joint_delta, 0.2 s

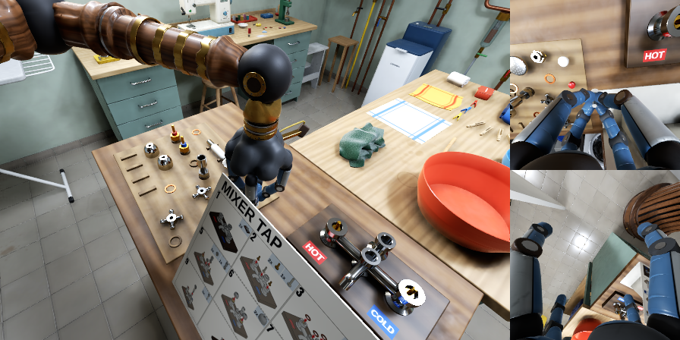R joints -37 103 81 117 74 91 8, 558 -416 323, 0 0 -100, 0 100 0, 195, tips 0 -110 179, 109 0 179, 0 109 179, -109 0 179. L joints 67 86 -95 115 -96 88 11, 601 353 132, -1 0 -100, 79 -61 -1, 3, tips 0 11 178, 12 0 179, 0 -12 179, -11 0 179. Torso joints 358. Base. Camera 439 43 569, 32 62 -71, 91 -41 4

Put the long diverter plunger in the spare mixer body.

R500500500500499500500500m500500500 L437502510462503499520497t500493496i488500493m500512493r512499493 B500500500
